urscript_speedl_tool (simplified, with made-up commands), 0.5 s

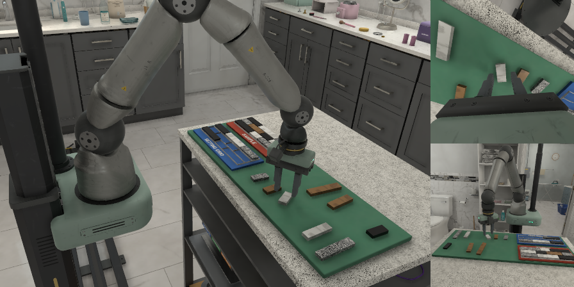R 197 593 829, 0 100 0, -86 0 52, 38. Base. Camera 643, 1 49 87, 100 -2 0

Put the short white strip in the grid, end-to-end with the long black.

speedl(in_tool([0.001, -0.004, 0.015, 0.00, 0.01, 0.02]), a=5)
rq_move(167)
set_base([0.000, 0.000, 0.000])
